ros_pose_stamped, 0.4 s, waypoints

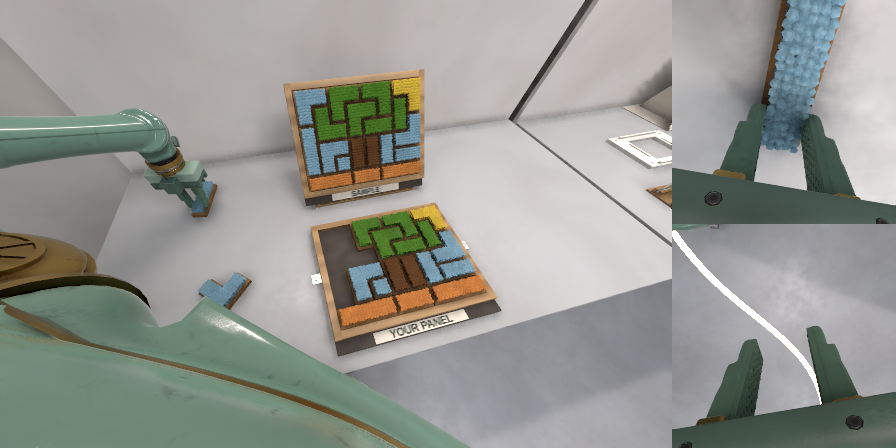R 247 -469 143, 1 0 -100, 96 -29 1, 36. L 351 546 24, 0 0 -100, 49 -87 0, 29. Base. Head 26 54. Camera 151 32 485, 52 25 -81, 43 -90 0
right_pose: {position: {x: 0.2468, y: -0.4688, z: 0.1429}, orientation: {x: 0.802, y: 0.598, z: 0.001, w: 0.003}}
right_gripper: {position: 0.0360}
left_pose: {position: {x: 0.3506, y: 0.5460, z: 0.0245}, orientation: {x: 0.968, y: 0.253, z: -0.002, w: 0.001}}
left_gripper: {position: 0.0290}
base: {forward: 0.0000, left: 0.0000, turn_left: 0.000}
head: {pan: 0.449, tilt: 0.950}

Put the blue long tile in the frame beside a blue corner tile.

right_pose: {position: {x: 0.2470, y: -0.4690, z: 0.1428}, orientation: {x: 0.802, y: 0.598, z: 0.001, w: 0.003}}
left_pose: {position: {x: 0.3503, y: 0.5427, z: 0.0652}, orientation: {x: 0.971, y: 0.240, z: -0.002, w: 0.000}}
left_gripper: {position: 0.0191}
